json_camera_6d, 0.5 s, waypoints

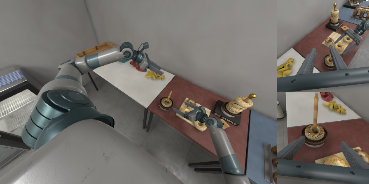R 356 121 790, -36 -26 90, 90 -34 27, 117. L 149 -145 636, 81 31 49, 9 77 -63, 44. Base. Camera 809, 0 -63 -78
{"right": {"position": [0.356, 0.121, 0.790], "rotation": [-0.231, -0.906, -0.355, 0.903, -0.336, 0.267], "gripper": 0.117}, "left": {"position": [0.149, -0.145, 0.636], "rotation": [0.575, -0.557, -0.599, 0.090, 0.771, -0.630], "gripper": 0.044}, "base": [0.000, 0.000, 0.000]}

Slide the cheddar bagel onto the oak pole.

{"right": {"position": [0.444, 0.165, 0.779], "rotation": [-0.176, -0.925, -0.338, 0.946, -0.254, 0.203], "gripper": 0.117}, "left": {"position": [0.149, -0.146, 0.636], "rotation": [0.576, -0.557, -0.598, 0.091, 0.771, -0.630], "gripper": 0.044}, "base": [0.000, 0.000, 0.000]}
